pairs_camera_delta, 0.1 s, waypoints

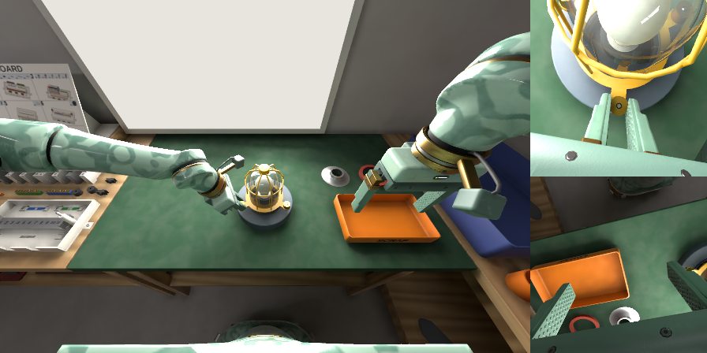R 233 53 330, 0 66 75, -100 0 0, 110. L -75 82 536, 39 47 79, 38 70 -60, 19. Base. Head 0 49. Camera 526, 0 -66 -75

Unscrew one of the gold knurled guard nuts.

R: position x=+0 y=+0 z=+0 rotation rx=+0.1 ry=+0.0 rz=+0.0 | L: position x=+0 y=+1 z=+0 rotation rx=+0.0 ry=-14.3 rz=-16.3 grip=-19 | base forward=+0 left=+0 turn_left=+0.0 | head pan=-0.2 tilt=+0.0
